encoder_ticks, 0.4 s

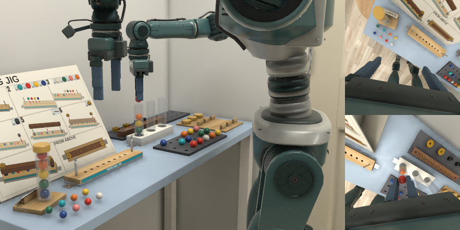R joints 53 56 -63 103 70 -90 20, 437 -284 159, -1 1 -100, 39 -92 -1, 20. L joints 107 35 -115 114 -83 71 -105, 398 122 250, 0 0 -100, 0 -100 0, 110. Torso joints 508. Base. Camera 48 1101 431, 19 -95 -23, -98 -20 0
2646,2682,1333,3225,2842,1025,2274,20,3268,2445,742,3347,1106,2857,853,110,508,0,0,2048

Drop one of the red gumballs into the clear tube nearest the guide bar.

2642,2679,1331,3221,2837,1031,2272,17,3268,2445,742,3347,1107,2857,853,110,508,0,0,2048
